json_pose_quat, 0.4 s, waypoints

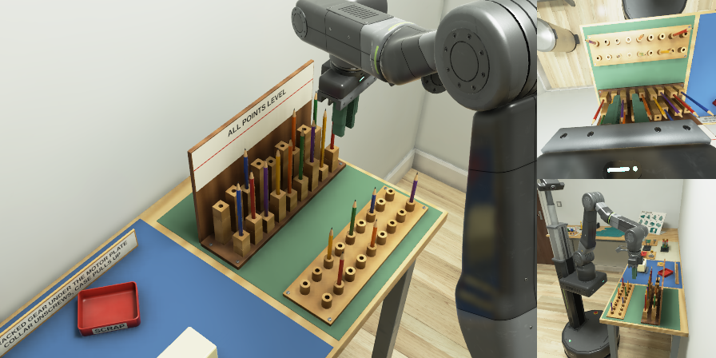R 554 -160 213, 0 0 -100, -23 97 0, 20. Base. Camera -34 456 890, 57 -44 -69, -61 -79 -1
{"arm": {"position": [0.554, -0.160, 0.213], "rotation": [0.003, -0.117, 0.993, 0.002], "gripper": 0.020}, "base": [0.000, 0.000, 0.000]}

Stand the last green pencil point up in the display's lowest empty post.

{"arm": {"position": [0.483, -0.128, 0.161], "rotation": [0.000, -0.115, 0.993, 0.000]}, "base": [-0.001, 0.000, 0.000]}
